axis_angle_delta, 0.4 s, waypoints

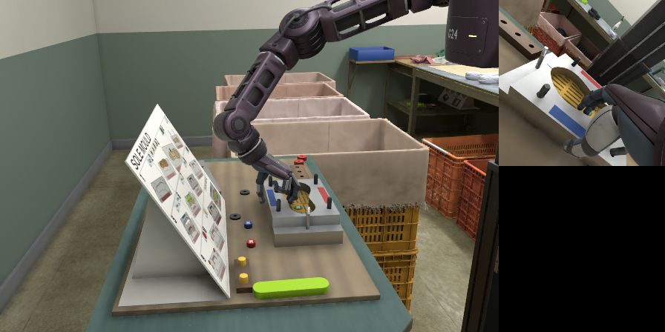R 428 -158 63, 1 -3 -100, -100 6 -1, 49, tips 12 9 104, 20 70 105, 5 71 105, -8 35 55, -18 33 49. Base. Camera 607 784 483, -12 -93 -34, -99 13 -2

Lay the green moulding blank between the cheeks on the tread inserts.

position: 1.2 7.6 7.1; rotation: 0.00 0.01 -1.00 25.4; thumb: 0.0 0.0 0.0; index: 0.0 0.0 0.0; middle: 0.0 0.0 0.0; ring: 0.0 -0.1 0.1; little: 0.0 0.0 0.2
